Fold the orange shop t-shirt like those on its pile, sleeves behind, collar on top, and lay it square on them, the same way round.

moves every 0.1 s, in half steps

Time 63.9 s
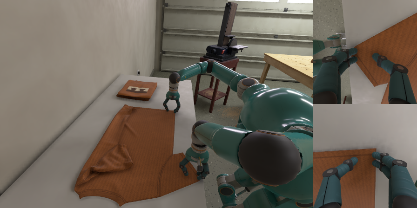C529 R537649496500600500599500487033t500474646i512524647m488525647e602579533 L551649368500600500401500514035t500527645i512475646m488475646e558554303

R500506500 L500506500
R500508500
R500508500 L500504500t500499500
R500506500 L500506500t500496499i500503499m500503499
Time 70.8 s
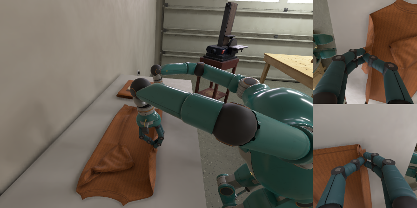C529 R520637499522598497597478487000t500491645i512504646m488504645e580581519 L507612374521598498403521513000t500504642i512492646m488495645e549551324

R492492501501500496500 L476478503499500496500
R492494501499500496500 L478482501499500496500i500520490
R494494501 L482484503
R494496501500500498500 L484484502500500498500
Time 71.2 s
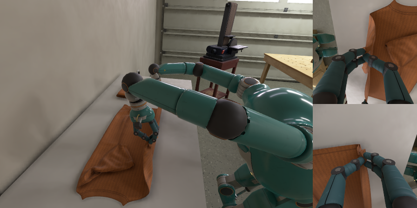C529 R519636499524597497596476487000t500491645i512504646m488504645e578581517 L502608375524597497404524513000t500504642i512492646m488495645e547552330

R496498501 L490490501
hold
hold
hold
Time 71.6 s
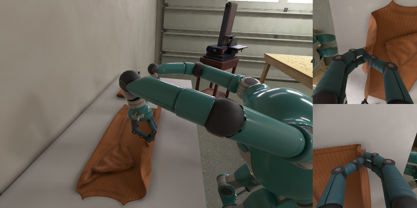C529 R518635499525597497596475487000t500491645i512504646m488504645e577581516 L501607375525597497404525513000t500504642i512492646m488495645e547553332

hold
R502500500
R504500499 L504498499 B502500500
R506500499 L506498499 B503500500
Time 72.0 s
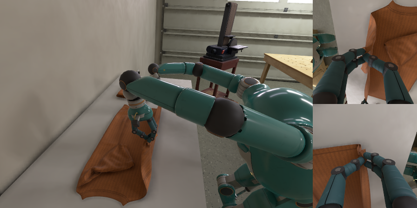C529 R518635499525597497596475487000t500491645i512504646m488504645e577581516 L501606375525597497404525513000t500504642i512492646m488495645e547552332

R508500499 L506500499 B505500500
R510500499 L510502499 B506500500
R512500498 L514500498 B507500500
R516500498 L516500498 B507500500
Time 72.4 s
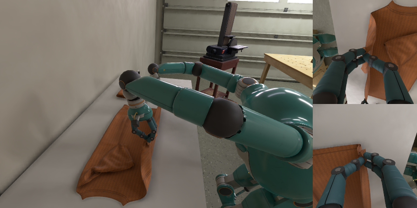C529 R518635499525597497596475487000t500491645i512504646m488504645e576580518 L501606375525597497404525513000t500504642i512492646m488495645e545552330

R518500497 L518500497 B508500500
R518500497 L520500497 B510500500
R520500497 L520500497e510486486 B511500500
R522502497 L520502497 B512500500
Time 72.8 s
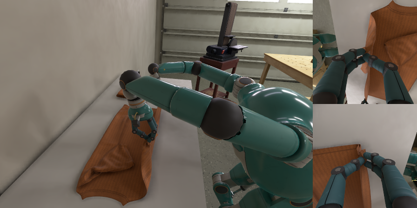C529 R518635499525597497596475487000t500491645i512504646m488504645e575580522 L501606375525597497404525513000t500504642i512492646m488495645e543550327

R526500496 L524500497 B513500500
R526500496 L528498496 B514500500
R526500496 L528500496 B514500500
R530500496 L528500496500500498500 B515500500
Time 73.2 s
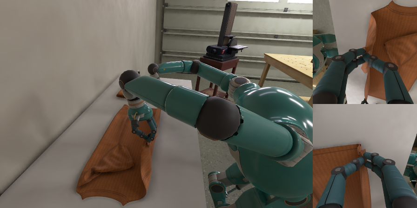C529 R518635499525597497596475487000t500491645i512504646m488504645e574579526 L501606375524597497404525513000t500504642i512492646m488495645e539548323

R530500496 L530500496 B515500500
R530500496 L530500496 B516500501
R532500495 L532500495 B516500501
R532500495 L532500495 B516500500
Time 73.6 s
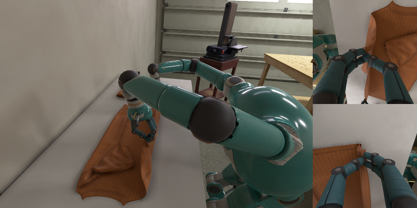C529 R518635499525597497596475487000t500491645i512504646m488504645e572578530 L501606374525597497404525513000t500504642i512492646m488495645e535547319

R532500495 L532500495 B517500500
R532500495 L532500495 B517500500
R532500495 L532500495 B517500500
R532500495 L532500495 B517500500
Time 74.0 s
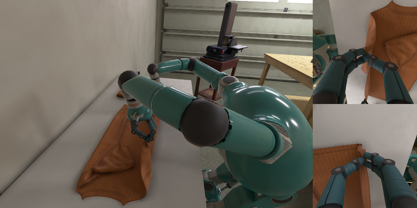C529 R517635499525597497596475487000t500491645i512504646m488504645e570577534 L501607375525597497404525513000t500504642i512492646m488495645e530546316

R534500495 L534498497 B517500500
R532500495 L530500496 B516500500
R530500496 L530500496 B516500500
R530500496 L532500495e514492486 B516500500
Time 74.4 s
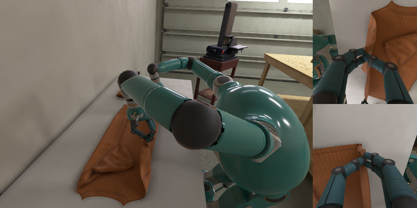C529 R517635499525597497596475487000t500491645i512504646m488504645e568576538 L500606375525597497404525513000t500504642i512492646m488495645e525545313

R528500496 L528500496 B515500500
R528500496 L528500496 B514500500
R528500496 L528498496 B513500500
R526500496 L526498496 B513500500
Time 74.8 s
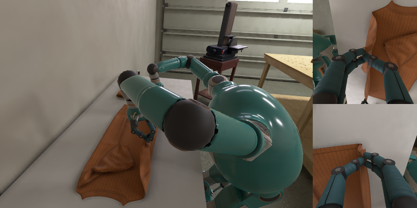C529 R517635499525597497596475487000t500491645i512504646m488504645e566575540 L500607375525597497404525513000t500504642i512492646m488495645e522544311

R524498497 L522500497 B512500500
R520500497 L520502497 B511500500
R520500497 L520500497 B510500500
R518500497 L520498497 B509500500
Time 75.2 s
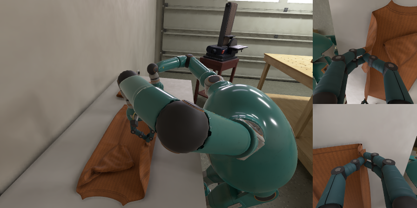C529 R517635499525597497596475487000t500491645i512504646m488504645e565574542 L500606375525597497404525513000t500504642i512492646m488495645e519544310

R516500498 L516500498 B508500500
R514500498m500481490 L512500498 B507500500
R512500498 L510500499 B506500500
R508500499 L510500499 B505500501
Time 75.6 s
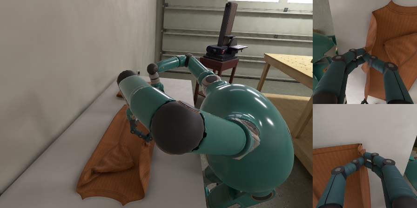C529 R517635499525597497596475487000t500491645i512504646m488504645e564573543 L500607375525597497404525512000t500504642i512492646m488495645e516544309

R506500499 L508500499 B504500501
R504500499
hold
hold
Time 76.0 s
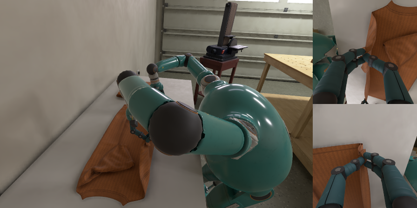C529 R517635499525597497596475487000t500491645i512504646m488504645e563573543 L500607374525597497404525512000t500504642i512492646m488495645e516544308

hold
L500500500
hold
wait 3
R498502500500500498500 L494506501500500498500
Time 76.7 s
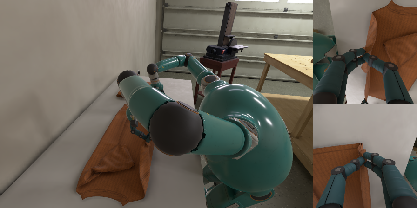C529 R517635499525597497596475487000t500491645i512504646m488504645e563573543 L500607374525597497404526512000t500504642i512492646m488495645e516544308

R496504501 L486514502
R494506501499500496500 L482518503499500496500
R494508501499500494500 L480520501
R492508501499500494500 L478520501499500496500
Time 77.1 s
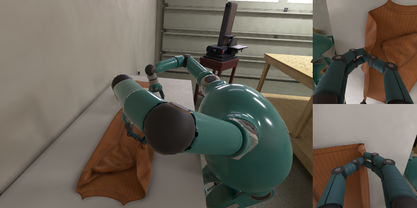C529 R515637499529596497595471487000t500491645i512504646m488504645e561574543 L496610375528596497405528512000t500504642i512492646m488495645e513546310

R492508501499500494500 L478522503499500496500
R492508501499500494500 L476524503499500496500
R492508501499500494500 L474526504499500496500
R490508501499500494500 L472526504499500496500
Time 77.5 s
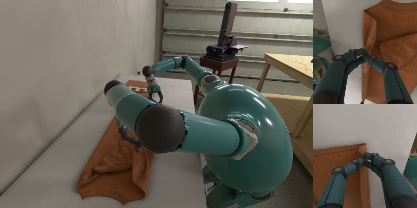C529 R514638499533594496594467487000t500491645i512504646m488504645e558576542 L491616376531595496406532512000t500504642i512492646m488495645e510548313

R490510501499500494500 L470526504499500494500
R490510501499500492500 L468528503499500494500
R490508501499500492500 L468528503499500494500
R490508501499500492500 L468530505499500494500
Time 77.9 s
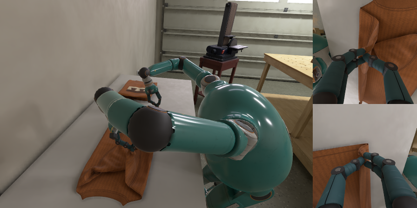C529 R511640500538592495592462488000t500491645i512504646m488504645e554578541 L484622376536593496408536512000t500504642i512492646m488495645e505552318

R488510502499500492500 L468528505499500496500
R488510502499500492500 L466528505499502496500
R490508501499500492500 L466528503499502494500e480516531
R490508501499500492500 L466528503499500494500
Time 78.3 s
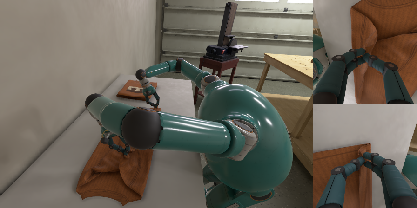C529 R509642500544590494589456488000t500491645i512504646m488504645e549581539 L477628377540591495409541512000t500504642i512492646m488495645e500556324

R488510504499500492500 L468528505499500494500
R488508502499500492500 L468528505499500494500
R490508501499500492500 L468526505499500494500
R490508501499500494500 L470524504499500496500
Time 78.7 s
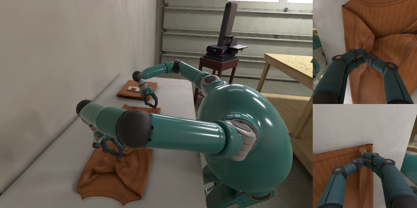C529 R507644500549587494586451489000t500491645i512504646m488504645e545583537 L470633378544589494411545512000t500504642i512492646m488495645e496562330

R490508501499500494500 L470522504499500496500
R490506501499500494500 L472522502497500494500
R492506501499500494500 L472520504
R492506501499500494500 L476520503499500496500
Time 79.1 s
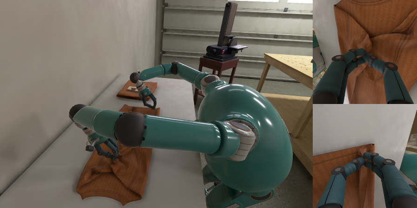C529 R505645500553584493584446489000t500491645i512504646m488504645e542585535 L463639379548588494413548512000t500504642i512492646m488495645e493568337

R492506501499500494500 L476518503499500496500
R492504501499500494500 L478516503499500496500
R494504501499500496500 L480514503499500496500
R494504501499500496500e491496493 L482512503
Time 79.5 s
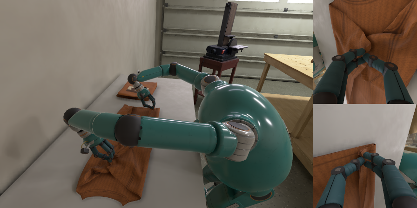C529 R504646501556582492582443489000t500491645i512504646m488504645e539587534 L459642380551586493415551511000t500504642i512492646m488495645e491574343

R496504501e491494493 L486510502500500498500
R496500501500500498500e493496495 L492506499
hold
R500500500
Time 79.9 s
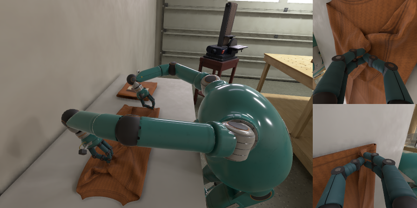C529 R503646501558581492581442489000t500491645i512504646m488504645e538586532 L458643380552585493415552511000t500504642i512492646m488495645e490576346

L500500500
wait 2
Rt500519489i500486492m500487493 L498500500t500487492i500514493m500510494
R500500500500500502500t500503496i500502497m500503498 L498498500t500503499i500500498m500496499
Rt500488501i500516500m500516501 L498498500500500502500t500517503i500487501m500484502
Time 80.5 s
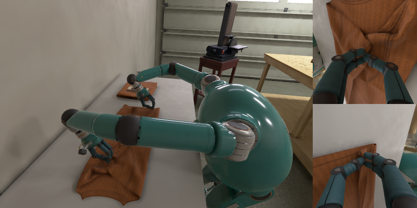C529 R503646501557582492581442489000t500491644i512505646m488505645e538586533 L457643380551585493415552511000t500504642i512492645m488495644e490576347

R498498500t500484501i500519500m500519501 L498498500t500521504i500484501m500481502
R498498500500500502500t500482502i500519501m500518502 L496498501500500502500t500520504i500484502m500484502
R498498500t500491501i500509501m500509501 L496498503500502502500t500509502i500492501m500492501
R500498500502502502500t500498500m500502500 Lt500502500i500498500
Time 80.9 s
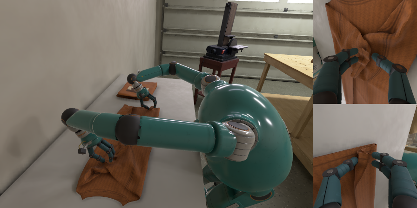C529 R503646501556583492582444489032t500475645i512524646m488524647e539585533 L457643380550586493415550512032t500525646i512477647m488477646e490576347

R500498500t500501500i500499500 L498500500500500502500
R500498500500500502500i500499500m500499500 L498500500501500504500
R498498500 L498498500
R498498500500500502500 L498498500498500502500m500501500
